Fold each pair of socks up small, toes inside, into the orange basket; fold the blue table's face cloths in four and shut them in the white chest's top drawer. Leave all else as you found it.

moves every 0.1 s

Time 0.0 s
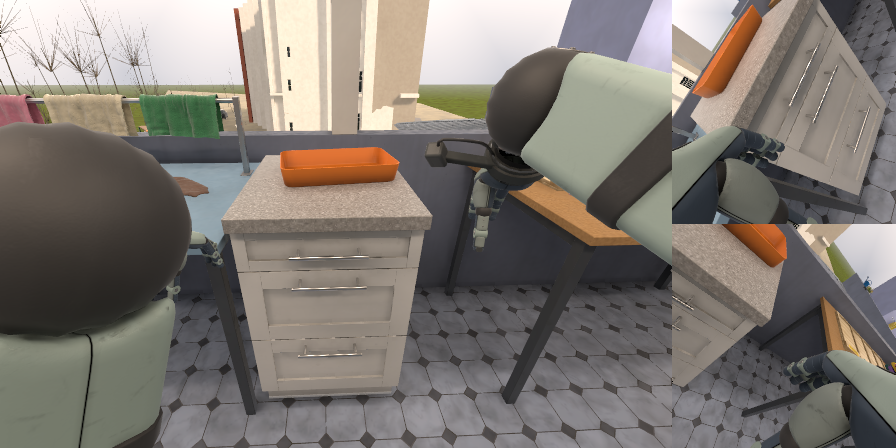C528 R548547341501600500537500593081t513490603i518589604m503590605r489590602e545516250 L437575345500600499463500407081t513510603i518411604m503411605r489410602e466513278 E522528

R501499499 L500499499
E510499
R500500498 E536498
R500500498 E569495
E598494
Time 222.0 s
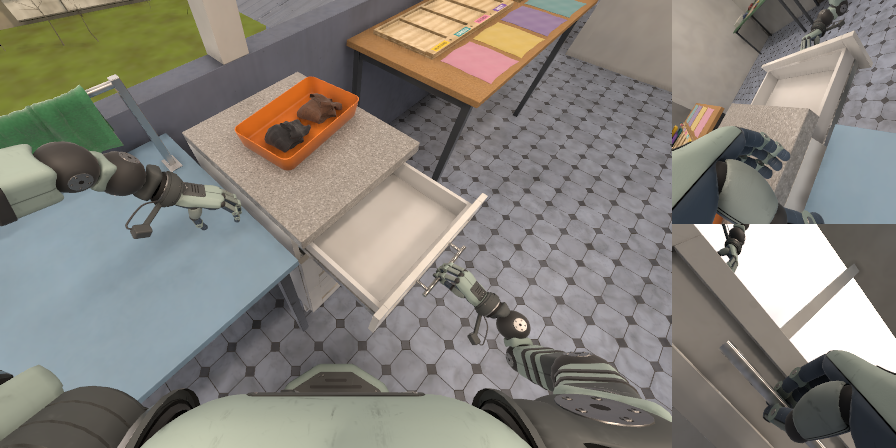C558 R565678324439553559463415538000t513534603i518545605m503545604r489548602e595626257 L433628335500600500406500465056t512495604i518426605m503427605r489426602e380549272 E500557

R505495493
R506495493
R506495493
R505495494
R505495494
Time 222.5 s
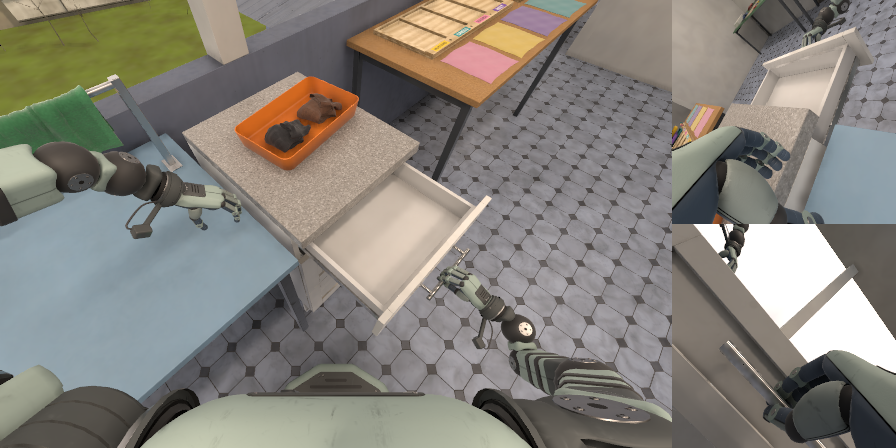C558 R568678322439553559463415538000t512534603i518545605m503545604r489548602e595626255 L433627335500600500406500465056t512495604i518426605m503427605r489426602e380549272 E500557

R505495494
R506495493
R506495493502500500500
R506495493
R505495494
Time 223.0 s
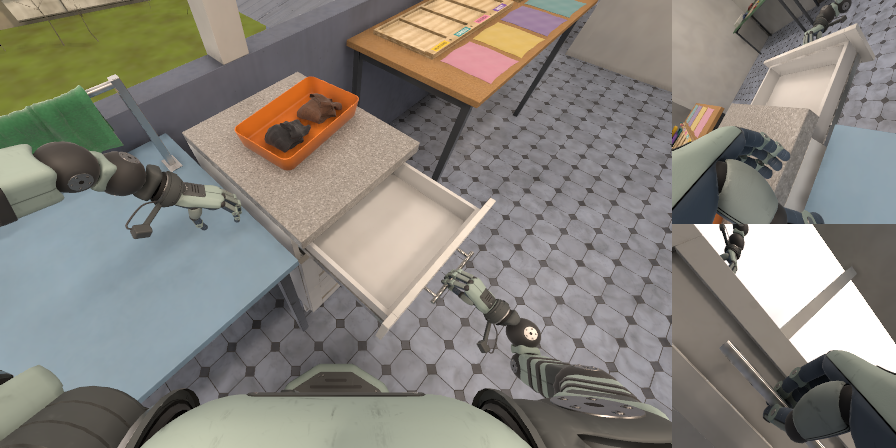C558 R570678320439553560463415537000t513534603i518545605m503544604r490548602e595627252 L433627335500600500406500465056t512495604i518426605m503427605r489426602e380549272 E500557

R505495494
R505495494
R506495493
R506495493
R506495494
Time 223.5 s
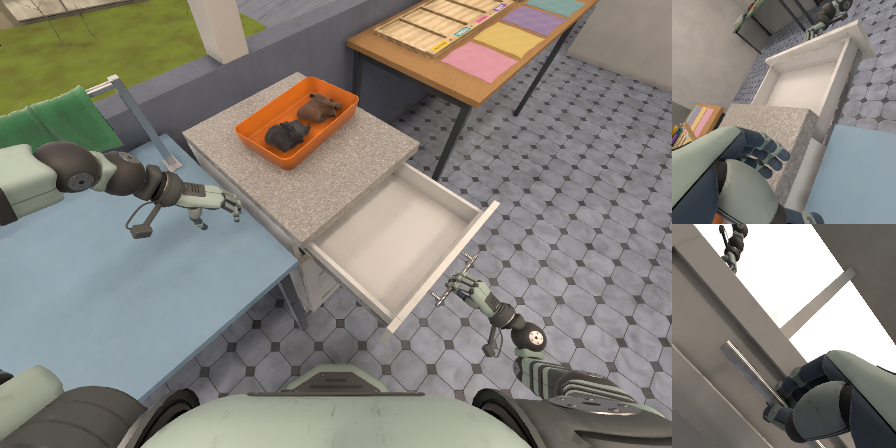C558 R572678318439553560463415537000t513534603i518545605m503544604r490548602e594628250 L433627335500600500406500465056t512495604i518426605m503427605r489426602e380549272 E500557

R505495494
R505495494
R506495494
R506495493
R506496493
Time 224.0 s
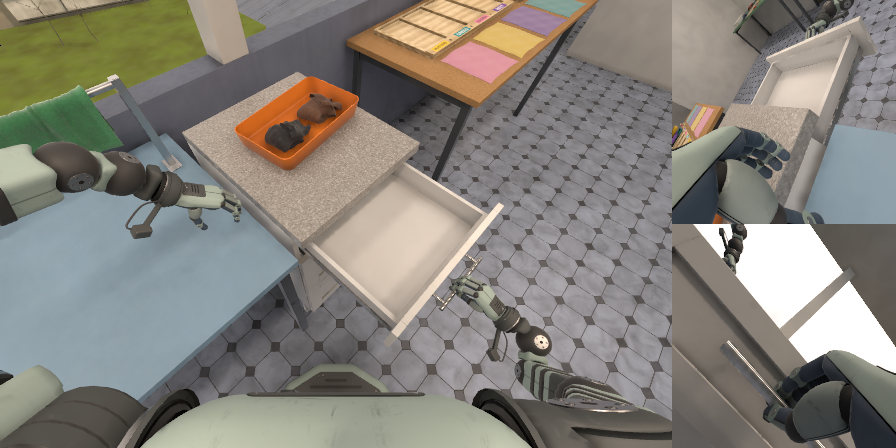C558 R575678315439552560463415537000t513534603i518545605m503544604r490548602e594628248 L433628335500600500406500465056t512495604i518426605m503427605r489426602e380549272 E500557

R505496494
R505495494501500501500
R506496494
R506496494
R506496493
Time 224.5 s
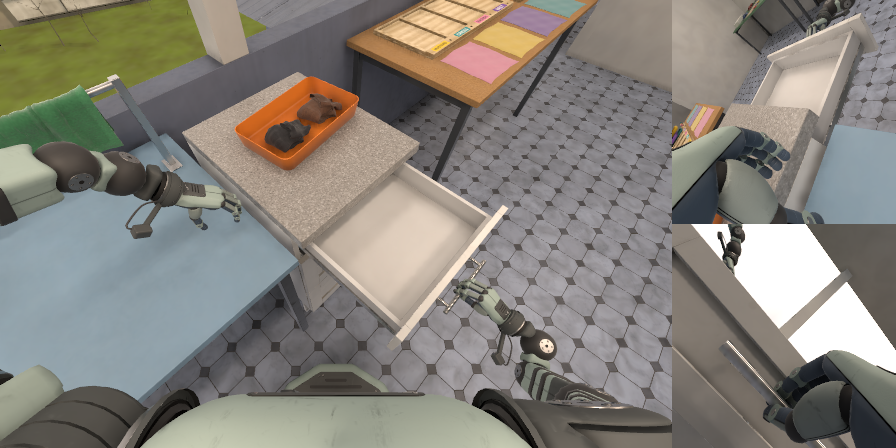C558 R577678313438552560464414537000t513534603i518545605m503544604r490548602e593629246 L433628336500600500406500465056t512495604i518426605m503427605r489426602e380549273 E500557

R506496494
R506496494
R505496494
R505496494
R506496494
